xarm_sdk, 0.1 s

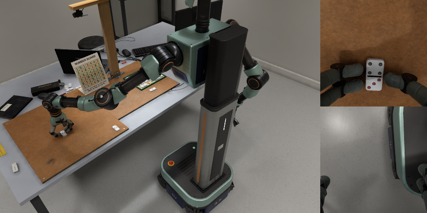R 2 -309 447, 0 0 -100, 9 100 0, 126, tips 0 -75 146, 12 74 147, -12 74 147. L 406 704 756, 0 1 -100, -9 100 1, 27, tips 0 22 130, 12 -22 131, -12 -21 131. Base. Camera -756 879 1793, 61 -46 -64, -62 -78 -3
right.set_servo_cartesian([2.3, -309.0, 447.2, 179.9, 0.1, 175.0])
right.set_gripper_position(850)
right.move_thumb(0.0, -74.9, 145.6)
right.move_index(11.5, 73.6, 146.7)
right.move_middle(-11.5, 73.6, 146.7)
left.set_servo_cartesian([405.9, 704.4, 756.4, 179.7, 0.0, -174.9])
left.set_gripper_position(181)
left.move_thumb(0.0, 22.5, 129.8)
left.move_index(11.5, -21.6, 131.0)
left.move_middle(-11.5, -21.2, 130.8)
base.move(0.0, 0.0, 0.0)

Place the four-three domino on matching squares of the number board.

right.set_servo_cartesian([2.3, -309.1, 447.1, 179.9, 0.1, 175.0])
left.set_servo_cartesian([405.8, 704.8, 756.5, 179.7, 0.0, -174.9])
left.set_gripper_position(110)
left.move_thumb(0.0, 17.7, 129.8)
left.move_index(11.5, -15.7, 131.0)
left.move_middle(-11.5, -16.4, 130.8)
